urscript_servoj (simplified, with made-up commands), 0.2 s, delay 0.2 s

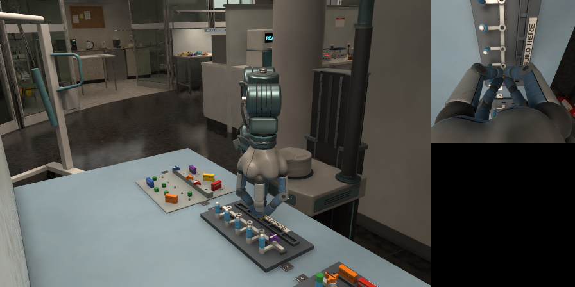R joints 6 -61 28 68 2 85 -83, 479 344 92, 0 -1 -100, -72 69 0, 8, tips 0 -13 157, 14 0 157, 0 14 157, -13 0 157. Torso joints 496. Base. Camera 928 916 502, -47 -82 -32, -86 51 -3
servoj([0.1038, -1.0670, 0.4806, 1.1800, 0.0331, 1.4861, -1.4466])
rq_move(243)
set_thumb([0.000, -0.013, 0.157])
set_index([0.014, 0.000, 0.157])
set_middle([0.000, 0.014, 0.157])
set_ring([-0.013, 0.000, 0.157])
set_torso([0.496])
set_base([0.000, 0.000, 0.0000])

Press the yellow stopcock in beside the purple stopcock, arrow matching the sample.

servoj([0.1099, -1.0796, 0.4923, 1.2005, 0.0305, 1.4501, -1.4565])
rq_move(255)
set_thumb([0.000, -0.002, 0.151])
set_index([-0.004, 0.002, 0.146])
set_middle([0.001, -0.004, 0.147])
set_ring([0.004, 0.002, 0.147])
